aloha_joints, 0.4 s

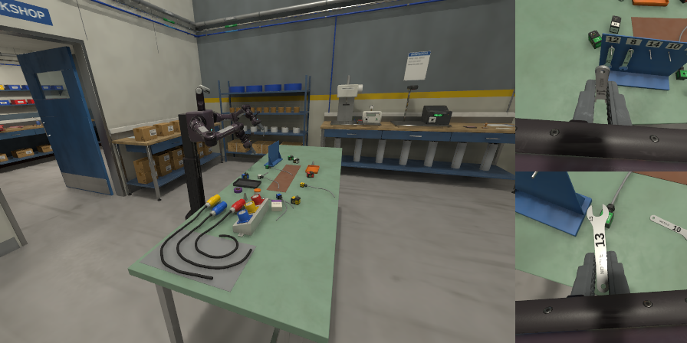R joints 62 51 -60 113 -77 -39 -48, 553 -178 153, 57 6 -82, 10 -100 0, 13. L joints 79 53 -59 110 -72 -23 115, 606 161 301, 68 -25 -69, -35 -94 0, 13. Torso joints 766. Base. Camera 777 -1995 652, -10 93 -35, 99 10 -4
[1.386, 0.930, -1.036, 1.912, -1.252, -0.403, 2.013, 0.12, 1.087, 0.885, -1.053, 1.966, -1.352, -0.683, -0.846, 0.12, 0.766, 0.000, 0.000, 0.000]

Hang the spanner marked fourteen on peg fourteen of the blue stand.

[1.249, 0.789, -1.147, 1.934, -1.104, -0.636, 2.028, 0.00, 1.086, 0.885, -1.053, 1.966, -1.351, -0.683, -0.846, 0.00, 0.766, 0.000, 0.000, 0.000]
